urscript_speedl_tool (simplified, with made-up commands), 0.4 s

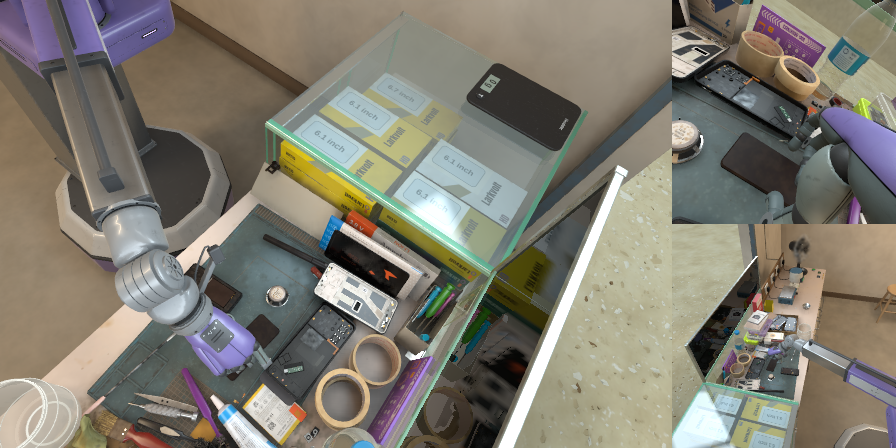R -66 720 163, 10 99 12, 77 0 -64, 28, tips 16 15 108, 16 81 107, 6 36 87, -9 32 78, -18 32 70. Camera 1498, 11 86 50, 99 -13 0

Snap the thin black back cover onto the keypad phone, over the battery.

speedl(in_tool([0.006, 0.005, 0.021, 0.00, 0.00, 0.02]), a=5)
rq_move(176)
set_thumb([0.000, 0.000, 0.000])
set_index([0.000, 0.000, 0.000])
set_middle([0.000, 0.000, 0.000])
set_ring([0.000, 0.000, 0.000])
set_little([0.000, 0.000, 0.000])
